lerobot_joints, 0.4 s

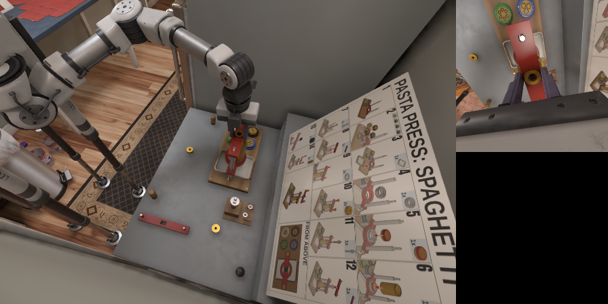R joints -64 107 89 91 76 84 63, 786 160 229, 13 0 -99, 99 0 13, 33. Torso joints 609. Camera 834 -251 753, -10 54 -84, 96 27 6
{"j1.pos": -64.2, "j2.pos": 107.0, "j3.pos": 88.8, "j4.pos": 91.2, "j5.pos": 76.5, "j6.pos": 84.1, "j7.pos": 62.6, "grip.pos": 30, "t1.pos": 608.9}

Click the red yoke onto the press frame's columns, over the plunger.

{"j1.pos": -64.0, "j2.pos": 106.0, "j3.pos": 90.0, "j4.pos": 91.6, "j5.pos": 77.5, "j6.pos": 83.1, "j7.pos": 62.4, "grip.pos": 15, "t1.pos": 608.4}
